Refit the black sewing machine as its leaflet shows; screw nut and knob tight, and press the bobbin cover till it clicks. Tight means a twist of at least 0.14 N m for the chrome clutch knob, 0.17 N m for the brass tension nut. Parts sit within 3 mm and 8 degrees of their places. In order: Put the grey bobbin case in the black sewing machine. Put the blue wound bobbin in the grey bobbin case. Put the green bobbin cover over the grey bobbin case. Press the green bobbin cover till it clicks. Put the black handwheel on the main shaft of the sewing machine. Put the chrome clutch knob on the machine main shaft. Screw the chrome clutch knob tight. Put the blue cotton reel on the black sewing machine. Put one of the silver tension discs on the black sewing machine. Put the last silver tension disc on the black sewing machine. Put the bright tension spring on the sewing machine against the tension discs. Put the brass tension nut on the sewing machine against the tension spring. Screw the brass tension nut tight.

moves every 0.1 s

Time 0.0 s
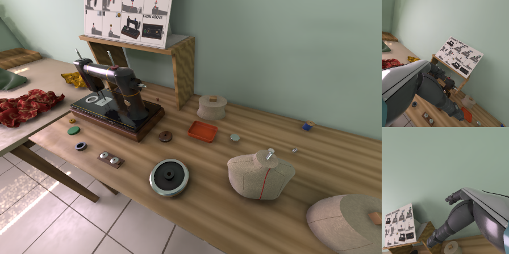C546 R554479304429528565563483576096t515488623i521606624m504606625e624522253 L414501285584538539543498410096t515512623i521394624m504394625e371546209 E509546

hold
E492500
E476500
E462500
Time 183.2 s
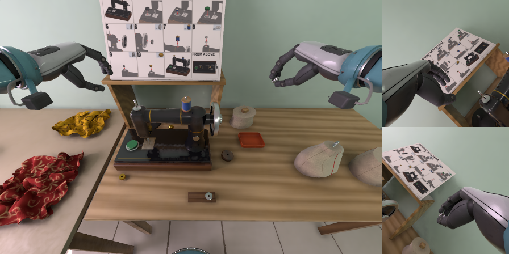C546 R560544339482581555474442577007t515534625i523557626m507556626e637533252 L443544338518581556475558423033t515477625i524429626m507429625e373535252 E500546

B487543501
B490532500
B495518500
hold
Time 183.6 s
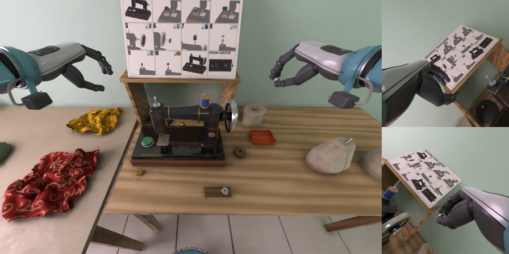C546 R560544339482581555474442577007t515534625i523557626m507556626e635533251 L443544338518581556475559423033t515477625i524429626m507429625e371535251 E500546

hold
hold
hold
hold
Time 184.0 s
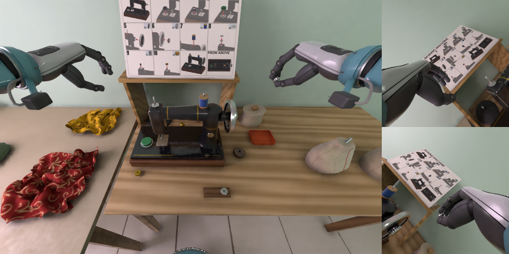C546 R560544339482581555474442577007t515534625i523557626m507556626e634533251 L443544338518581556475558423033t515477625i524429626m507429625e370535251 E500546

hold
hold
hold
L506490498498499500500
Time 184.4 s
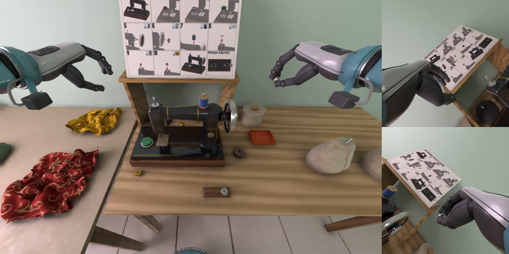C546 R560544339482581555474442577007t515534625i523557626m507556626e634533251 L443544338518581556475558423033t515477625i524429626m507429625e370535251 E500546

L514484494495499501500t500501500i500498500m500498500
L527496488493499502500
L536515484491498503500
L540527482491498503500
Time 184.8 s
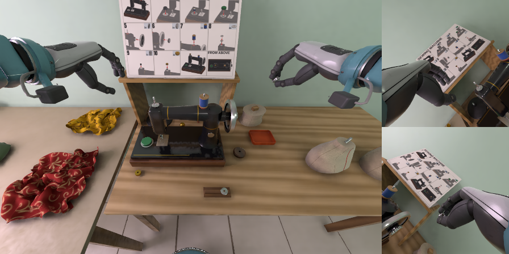C546 R560544339482581555474442577007t515534625i523557626m507556626e634533251 L455545333514587547475549416035t515478625i524428626m507427625e374531260 E500546

L540530482492498502500
L540530482492498502500e526495539
L540530482492499502500e531493539
L540531482493499502500
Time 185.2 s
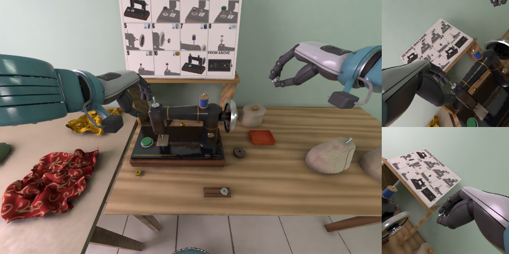C546 R560544339482581555474442577007t515534625i523557626m507556626e634533251 L469556326511592538476539411036t515478625i524428626m507427625e385529277 E500546

L539531482493498502500
L539531482493498502500
L539530482493499502500
L539531482493499502500e550507530
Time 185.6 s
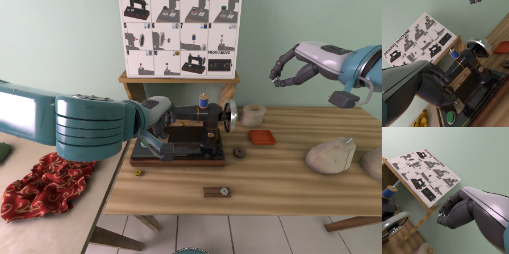C546 R560544339482581555474442577007t515534625i523557626m507556626e634533251 L488571317507596528477528407036t515478625i524428626m507427625e403531292 E500546

L539531482492499501500e553508524
L540531482492498501500
L539530482493498502500
L539530482493499502500
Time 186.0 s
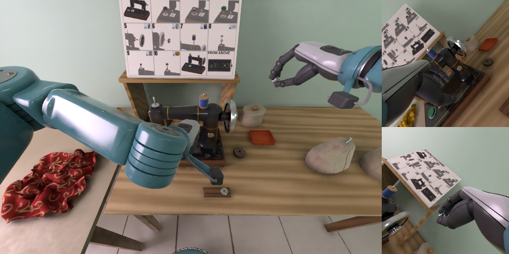C546 R560544339482581555474442577007t515534625i523557626m507556626e634533251 L502583310504598518479519404036t515478625i524428626m507427625e425536302 E500546

L539531482493499502500
L539531482493499501500e548518503
L539531482493499501500e546517500
L539531483493499501500e543528495
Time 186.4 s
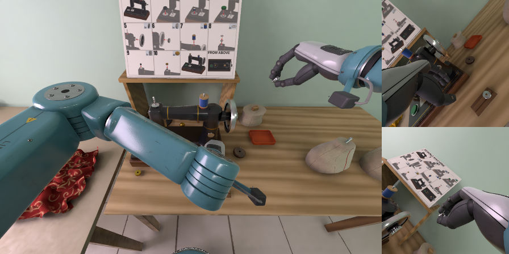C546 R560544339482581555474442577007t515534625i523557626m507556626e634533251 L520597301501600507481507402036t515478625i524428626m507427625e446544303 E500546

L536533484493498502500e538539491
L529536486494499501500e528547487
L521538490e516552484
L511538495499500500500e505549483
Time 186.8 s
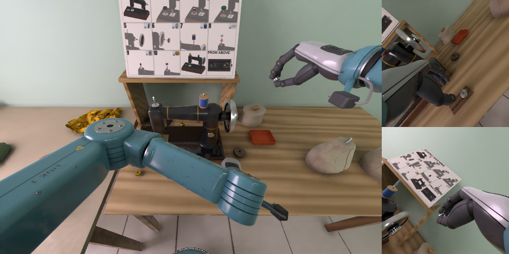C546 R560544339482581555474442577007t515534625i523557626m507556626e634533251 L532612296499600500482500402036t515478625i524428626m507427625e458562298 E500546

L503534498e498541484
L499521499e495524490
L499508500500500499500
hold
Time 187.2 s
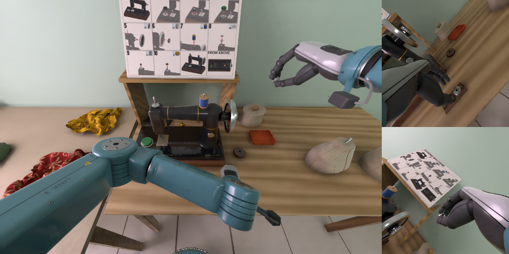C546 R560544339482581555474442577007t515534625i523557626m507556626e634533251 L532620295499600499482499402036t515478625i524428626m507427625e458574294 E500546

hold
hold
L501509502e499510496
L502517502e498519490
L502520502e498522488
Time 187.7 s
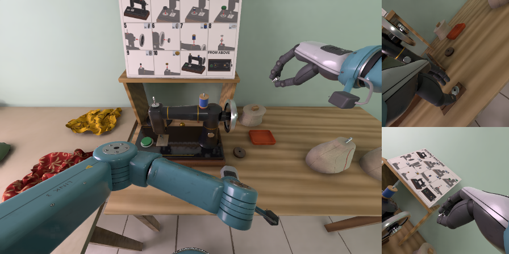C546 R560544339482581555474442577007t515534625i523557626m507556626e634533251 L532623296500600499482499402036t515478625i524428626m507427625e457577292 E500546

L501516501e497520487
L500516500e497520487
L500514500e497518488
L500509500e498512492
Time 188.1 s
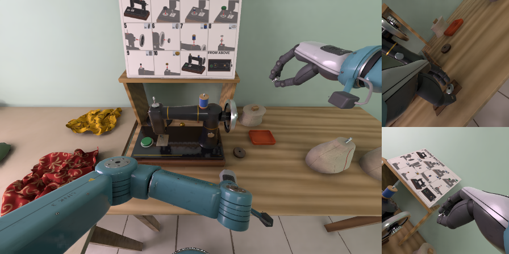C546 R560544339482581555474442577007t515534625i523557626m507556626e634533251 L532630296499600499482499402036t515478625i524428626m507427625e456586287 E500546

L500503500
hold
hold
Lt500496500i500504500m500503500
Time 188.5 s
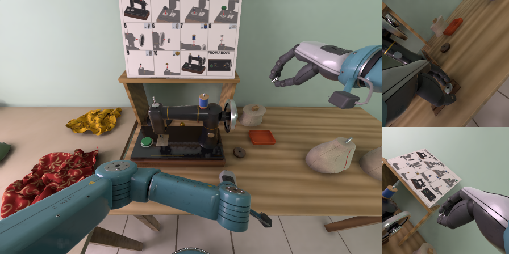C546 R560544339482581555474442577007t515534625i523557626m507556626e634533251 L532631296500600499482499402035t515478625i524428626m507427625e456587286 E500546

Lt500493500i500506500m500505500
Li500506500m500505500
Lt500495500i500505500m500505500
Lt500497499i500502499m500501499
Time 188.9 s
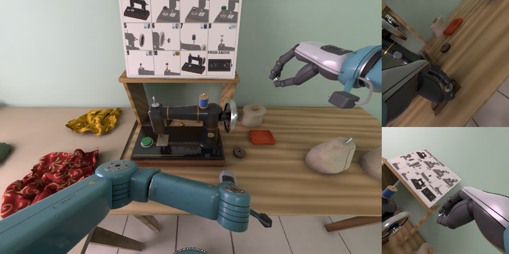C546 R560544339482581555474442577007t515534625i523557626m507556626e634533251 L532631296500600500482499402022t515471625i524434626m507434625e456587286 E500546

Lt500493498i500504499m500503499
Lt500492498i499504499m500503499
Li499505499
Lt501494499
